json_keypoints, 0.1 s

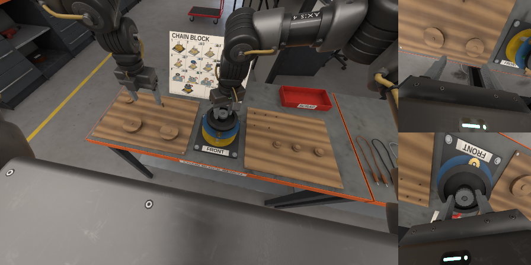R 483 -11 149, 0 0 -100, -51 86 0, 49. L 441 270 214, 0 0 -100, -3 -100 0, 80. Base. Camera 117 13 587, 51 10 -86, 19 -98 0
{"right": {"points": [483.3, -11.0, 268.8, 501.2, -40.7, 148.9, 465.7, 18.4, 148.8]}, "left": {"points": [440.7, 269.6, 334.1, 439.9, 220.1, 213.8, 442.6, 320.3, 214.3]}, "base": [0.0, 0.0, 0.000]}

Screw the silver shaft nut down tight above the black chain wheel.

{"right": {"points": [483.1, -11.0, 267.6, 504.2, -38.6, 147.7, 462.3, 16.1, 147.6]}, "left": {"points": [440.9, 269.6, 334.1, 440.0, 220.1, 213.8, 442.7, 320.3, 214.3]}}
